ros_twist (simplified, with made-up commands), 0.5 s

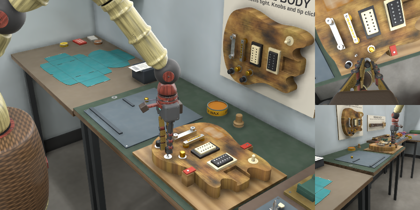R 579 -227 924, 0 0 -100, -13 -99 0, 17. Base. Camera 60 -1233 1695, 38 79 -47, 90 -44 -2

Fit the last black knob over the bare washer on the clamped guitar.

twist: {linear: {x: 0.000, y: 0.001, z: -0.008}, angular: {x: 0.00, y: 0.00, z: 0.00}}
gripper: {position: 0.000}
cmd_vel: {linear: {x: 0.000, y: 0.000}, angular: {z: 0.000}}
